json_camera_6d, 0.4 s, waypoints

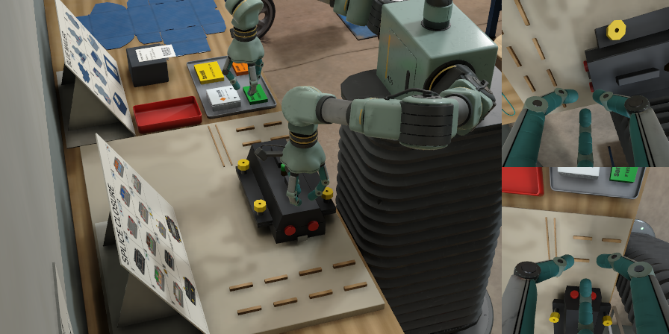R -11 -217 2071, 3 78 62, 99 9 -15, 36, tips 0 -26 146, 23 13 146, -22 14 147. L 114 61 1715, 2 78 62, -49 -53 69, 24, tips 0 20 147, 17 -10 147, -17 -10 147. Base. Camera 1291, -2 -78 -62
{"right": {"position": [-0.011, -0.217, 2.071], "rotation": [0.168, -0.619, 0.767, 0.985, 0.085, -0.147], "gripper": 0.036, "thumb": [0.000, -0.026, 0.146], "index": [0.023, 0.013, 0.146], "middle": [-0.022, 0.014, 0.147]}, "left": {"position": [0.114, 0.061, 1.715], "rotation": [-0.869, 0.324, -0.373, -0.494, -0.532, 0.688], "gripper": 0.024, "thumb": [0.000, 0.020, 0.147], "index": [0.017, -0.010, 0.147], "middle": [-0.017, -0.010, 0.147]}, "base": [0.000, 0.000, 0.000]}

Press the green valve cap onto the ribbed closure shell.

{"done": true}
